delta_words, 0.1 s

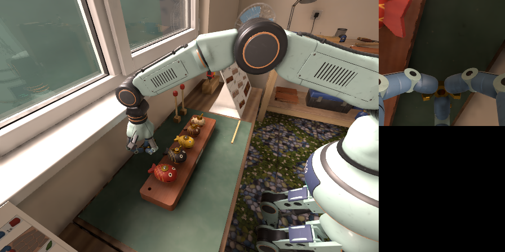R -174 487 457, -2 100 0, -84 -2 54, 12, tips 0 -14 132, 11 6 132, -13 8 132. Base. Camera 592, -1 63 78, 100 1 0

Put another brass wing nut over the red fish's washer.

R right 22 up 31 near 23 tipnear 1 ccw 24 tipright 1 close 12t500505497i493497495m509495494
